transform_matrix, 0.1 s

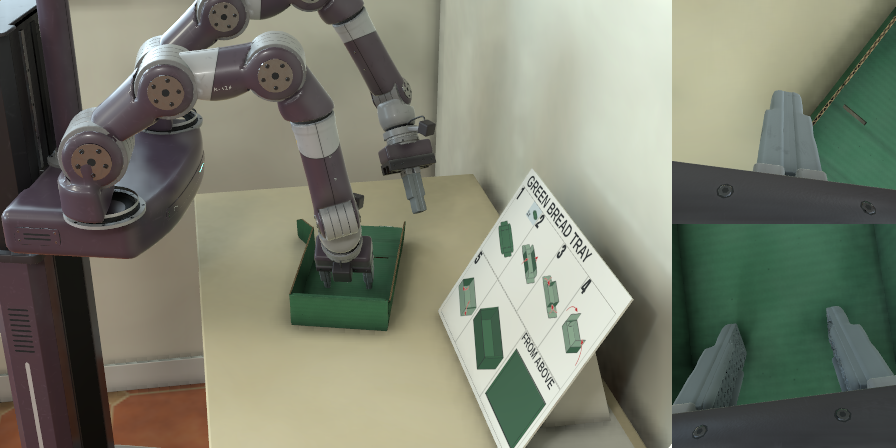R 429 0 23, 1 55 -83, 100 1 2, 64. L 542 182 86, 28 -50 -82, -87 -49 0, 0. Base. Camera 635 -1638 980, -12 88 -46, 99 13 -1
right matrix: -0.020 1.000 0.007 0.429 0.833 0.013 0.553 0.000 0.553 0.017 -0.833 0.023; gripper: 0.064
left matrix: 0.401 -0.872 0.282 0.542 -0.712 -0.490 -0.503 0.182 0.576 0.001 -0.817 0.086; gripper: 0.000
base: 0.000 0.000 0.000

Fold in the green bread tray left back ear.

right matrix: 0.000 1.000 0.009 0.429 0.834 -0.005 0.552 -0.001 0.552 0.007 -0.834 0.015
left matrix: 0.401 -0.872 0.281 0.542 -0.712 -0.490 -0.503 0.182 0.576 0.001 -0.817 0.086
